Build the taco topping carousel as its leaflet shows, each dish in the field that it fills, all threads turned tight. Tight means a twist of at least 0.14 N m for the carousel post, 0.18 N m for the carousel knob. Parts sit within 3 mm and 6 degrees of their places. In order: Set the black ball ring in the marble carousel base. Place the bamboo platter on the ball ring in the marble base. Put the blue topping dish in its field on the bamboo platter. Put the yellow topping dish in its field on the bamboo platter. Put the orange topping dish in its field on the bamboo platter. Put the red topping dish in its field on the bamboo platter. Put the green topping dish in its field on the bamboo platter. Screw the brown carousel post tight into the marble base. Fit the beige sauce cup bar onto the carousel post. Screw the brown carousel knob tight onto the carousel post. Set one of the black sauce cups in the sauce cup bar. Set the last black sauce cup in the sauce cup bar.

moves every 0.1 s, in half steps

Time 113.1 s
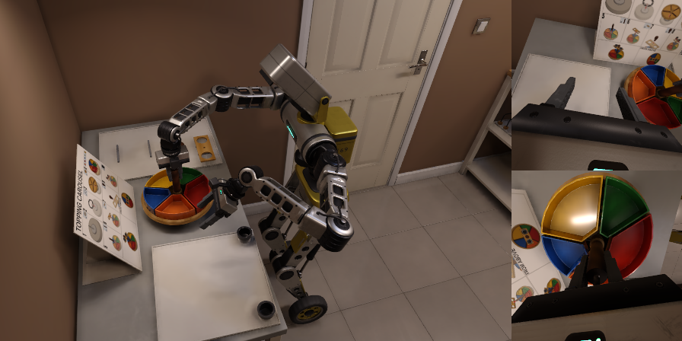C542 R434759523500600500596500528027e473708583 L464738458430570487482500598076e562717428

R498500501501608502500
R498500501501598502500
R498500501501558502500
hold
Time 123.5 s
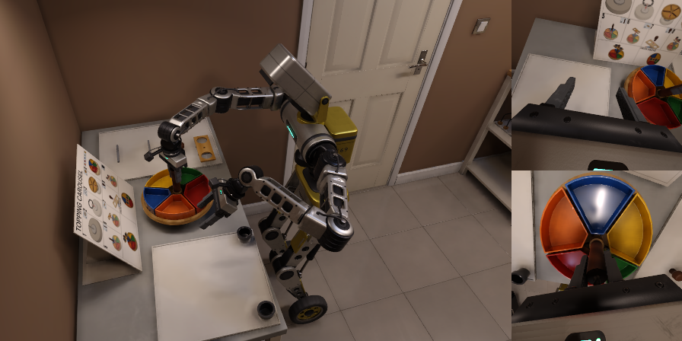C542 R434759523499600501432499573027e473710583 L464738458430570487482500598076e562717428

R498500501500586503500
R497500502501604504500
R498502501500606503500
R497502502501606502500
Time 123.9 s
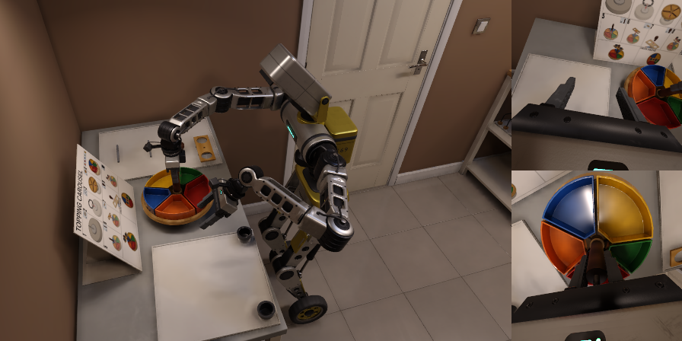C542 R434759523499600500496500600028e473710584 L464738458430570487482500598076e562717428

R498502501501598502500
R498502501500562500500
R500502500500524500500
hold
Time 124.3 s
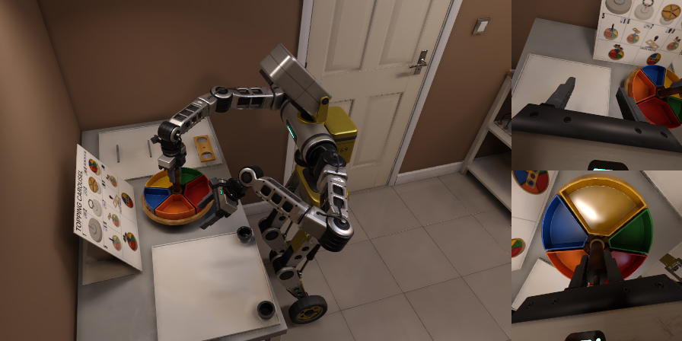C542 R434759523499600501542500591027e473709583 L464738458430570487482500598076e562717428

hold
hold
R500500500500500500517
hold
